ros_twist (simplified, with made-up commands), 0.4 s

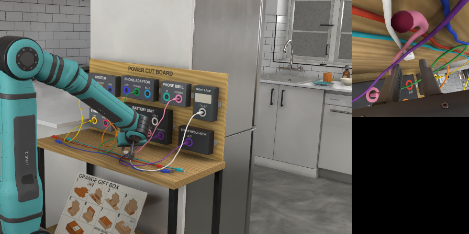R 602 194 31, 35 74 -57, -90 43 0, 28. Camera -525 -1259 545, 68 70 -20, 72 -69 4

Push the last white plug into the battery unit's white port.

twist: {linear: {x: 0.001, y: 0.008, z: -0.032}, angular: {x: 0.00, y: 0.00, z: 0.00}}
gripper: {position: 0.028}
